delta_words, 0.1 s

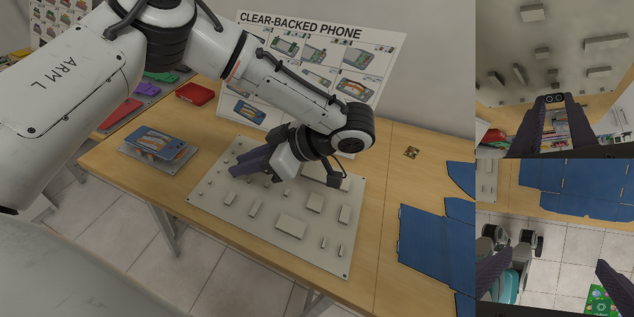R 367 87 -39, 0 100 0, 88 0 -47, 128. L 3 394 360, -65 68 33, -45 0 -89, 29. Base. Head 28 46. Camera 1286, 0 72 70, 100 0 0

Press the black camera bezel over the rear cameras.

R right 0 L left 15 up 26 away 8 tipnear 3 tipright 7 close 2 B500500500
